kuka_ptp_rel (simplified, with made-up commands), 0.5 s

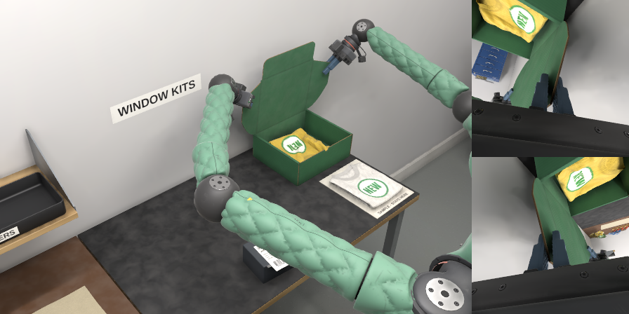R joints 86 43 -63 51 115 -85 -63, 1036 -442 274, 23 71 -67, -95 31 0, 9. L joints 99 23 -93 66 122 -52 -35, 1031 -43 274, 25 -70 -67, 94 34 -1, 9. Torso joints 562. Base. Camera -202 983 1223, 63 -50 -59, -63 -78 -2

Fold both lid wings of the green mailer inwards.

R: PTP_REL {A1 -0.04, A2 0.04, A3 -0.01, A4 0.14, A5 -0.03, A6 0.15, A7 0.33}
R: GRIP(5.5)
L: PTP_REL {A1 -0.02, A2 0.22, A3 -0.06, A4 0.39, A5 -0.31, A6 0.63, A7 0.21}
L: GRIP(6.0)
